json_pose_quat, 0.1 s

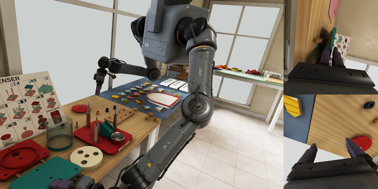R 255 -368 98, 10 -13 -99, 42 90 -8, 94. L 604 319 47, 70 -70 -15, 11 -11 99, 15. Base. Camera 632 794 550, -50 -79 -35, -86 50 12
{"right": {"position": [0.255, -0.368, 0.098], "rotation": [0.061, 0.212, 0.974, -0.053], "gripper": 0.094}, "left": {"position": [0.604, 0.319, 0.047], "rotation": [0.602, 0.701, 0.290, 0.249], "gripper": 0.015}, "base": [0.000, 0.000, 0.000]}

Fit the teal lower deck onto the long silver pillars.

{"right": {"position": [0.256, -0.368, 0.098]}, "left": {"rotation": [0.603, 0.700, 0.290, 0.250], "gripper": 0.000}}
